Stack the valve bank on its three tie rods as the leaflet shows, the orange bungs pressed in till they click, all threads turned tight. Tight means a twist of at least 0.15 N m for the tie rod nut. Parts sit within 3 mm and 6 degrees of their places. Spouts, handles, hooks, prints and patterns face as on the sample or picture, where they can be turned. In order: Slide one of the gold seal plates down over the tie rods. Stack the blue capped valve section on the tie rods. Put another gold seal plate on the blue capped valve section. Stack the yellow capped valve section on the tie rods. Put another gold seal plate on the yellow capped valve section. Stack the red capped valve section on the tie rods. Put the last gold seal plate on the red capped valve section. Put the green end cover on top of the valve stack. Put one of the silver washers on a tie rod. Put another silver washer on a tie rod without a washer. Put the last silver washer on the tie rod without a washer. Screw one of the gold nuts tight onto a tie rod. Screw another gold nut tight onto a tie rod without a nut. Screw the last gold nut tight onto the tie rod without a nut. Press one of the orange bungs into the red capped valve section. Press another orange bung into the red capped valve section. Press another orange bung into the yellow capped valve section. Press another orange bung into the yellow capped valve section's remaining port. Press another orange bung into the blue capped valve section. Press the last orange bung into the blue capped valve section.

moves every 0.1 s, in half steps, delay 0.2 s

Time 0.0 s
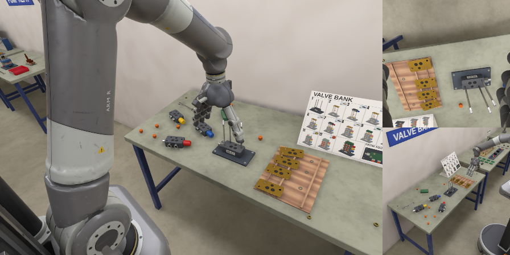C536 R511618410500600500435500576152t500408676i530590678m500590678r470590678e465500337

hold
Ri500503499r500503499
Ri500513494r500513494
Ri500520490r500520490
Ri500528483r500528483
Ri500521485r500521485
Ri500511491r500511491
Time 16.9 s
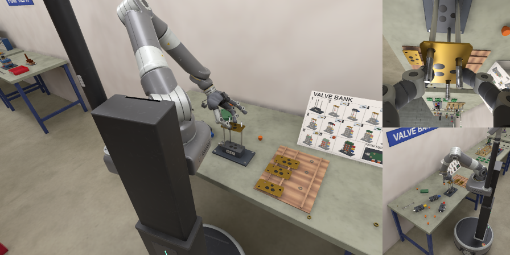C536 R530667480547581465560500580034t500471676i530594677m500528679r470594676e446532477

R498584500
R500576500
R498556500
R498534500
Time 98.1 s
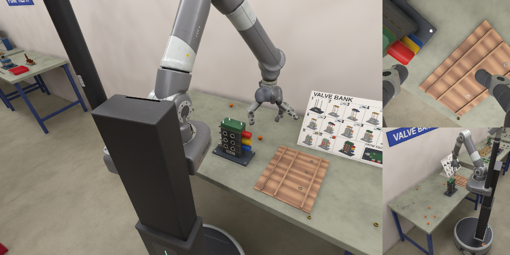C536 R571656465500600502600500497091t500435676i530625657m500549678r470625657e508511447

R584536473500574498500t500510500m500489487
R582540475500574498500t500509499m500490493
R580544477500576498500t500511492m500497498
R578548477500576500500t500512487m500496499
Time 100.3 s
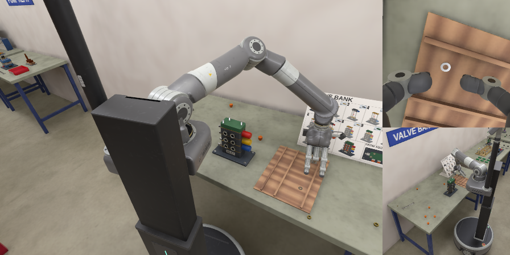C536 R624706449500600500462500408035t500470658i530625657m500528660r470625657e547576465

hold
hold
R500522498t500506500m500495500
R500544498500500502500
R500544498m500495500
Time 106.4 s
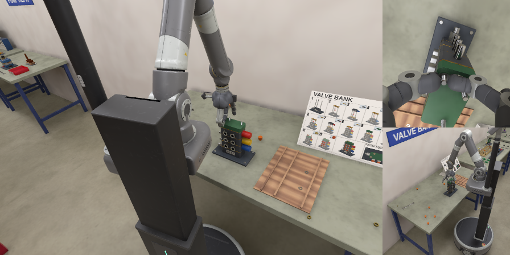C536 R521664481500600500538500592007t500481658i530594676m500512660r470595676e494506447

Rt500503498m500496498
Rt500501500m500499500
Rt500498500m500502500
Rt500497500m500503500
Rt500495500m500505500
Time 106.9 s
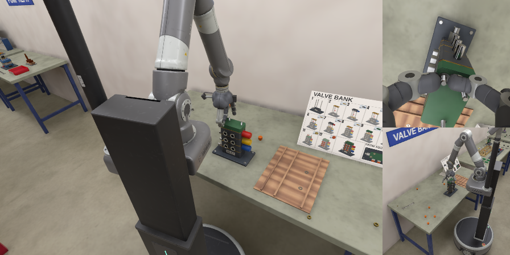C536 R522664481500600500538500592008t500481658i530594676m500512660r470595676e494506447

Rt500497500i500510495m500506500r500510495
Rt500500499i500520489r500519489
Rr500520488
Ri500515490r500518488
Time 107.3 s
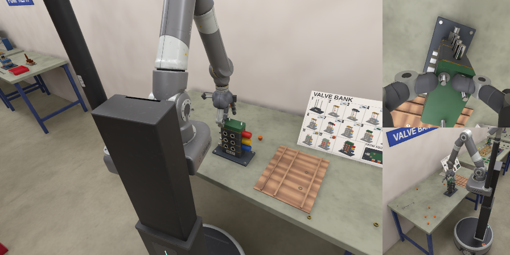C536 R522664481500600500538500592017t500477658i530599674m500517660r470600674e494506447

Rt500501500i500512491r500511492
Ri500510493r500508494
Ri500507495
Ri500503497r500503497
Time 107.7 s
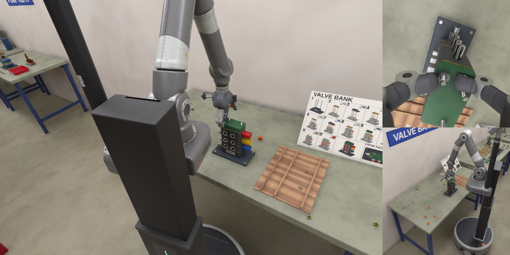C536 R522664481500600500538500592017t500478658i530619661m500519660r470621660e494506447

R500488500t500492500i500501499m500509500r500501499
R500468500i500501499
R506446496i500503497
R516430490500502502500t500496500i500504496
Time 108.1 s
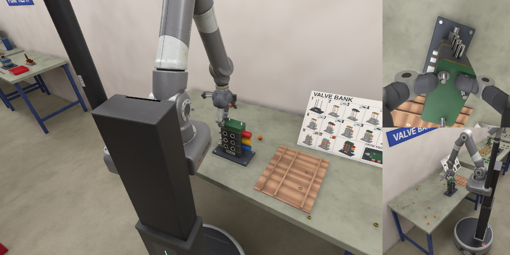C536 R522662482500600500538500592024t500475658i530622660m500523660r470624657e493506446

R544438477498506502500
R577470461498510500500
R599504448500512500500
R607530444500516500500i500503497
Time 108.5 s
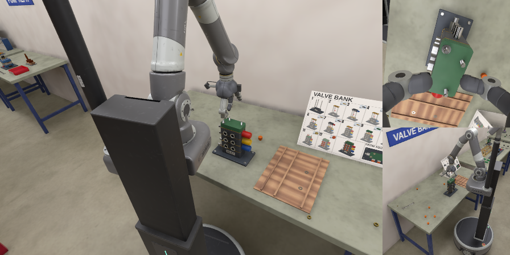C536 R528649478500600500541500591034t500470657i530622660m500528660r470625657e489500435

R605544444498518500500
R603552446498518500500i500505496e577538531
R601558446500518498500e582544525
R599562446500518498500i500503497e586550517
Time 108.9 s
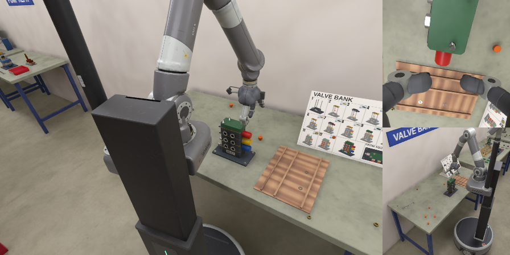C536 R552656466499600500552501586035t500470658i530621660m500528660r470625657e502504437

R599566446500518498500
R595568448500518498500
R593570450500518498500
R593572450502518498500
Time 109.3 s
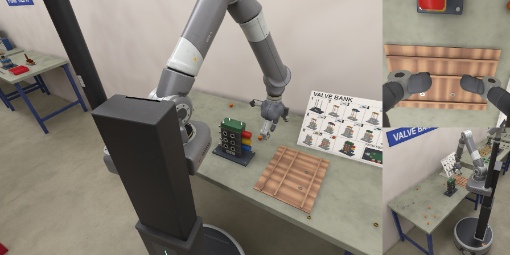C536 R574670453499600500563501578035t500470658i530625657m500528660r470625657e521515441

R591574452502518498500
R591576452500518496500
R587580456500516496500
R581582459500514498500
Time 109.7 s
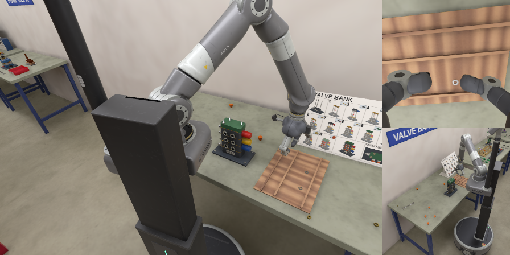C536 R594687442498600500573501568035t500470658i530625657m500528660r470625657e541531439

R565574467500510498500
R540554481
R516528496
R504508502
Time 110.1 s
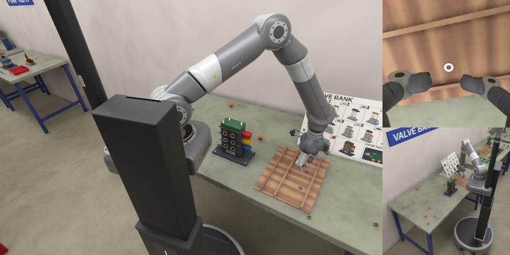C536 R610703433498600499579502561035t500470658i530625657m500528660r470625657e555551435

R500502502
hold
hold
R500522502t500505500m500495500
